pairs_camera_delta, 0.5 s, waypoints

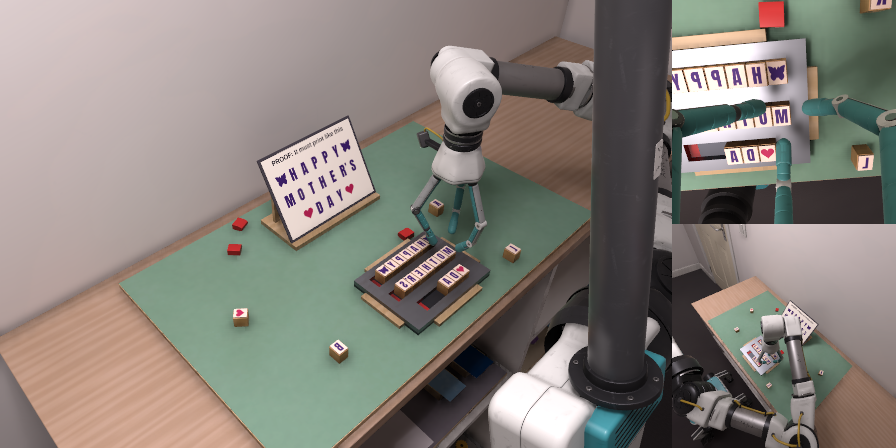R 202 25 1045, 2 75 66, 99 -11 9, 39, tips 0 -26 199, 22 13 199, -22 13 200. Base. Camera 780, 0 -75 -66

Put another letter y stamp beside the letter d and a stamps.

position x=+21 y=-90 z=+101 rotation rx=+0.9 ry=+43.9 rz=+39.0 grip=+1 thumb thumb_x=+0 thumb_y=+1 thumb_z=+0 index index_x=+0 index_y=-1 index_z=+0 middle middle_x=+0 middle_y=+0 middle_z=+0 | base forward=+0 left=+0 turn_left=+0.0
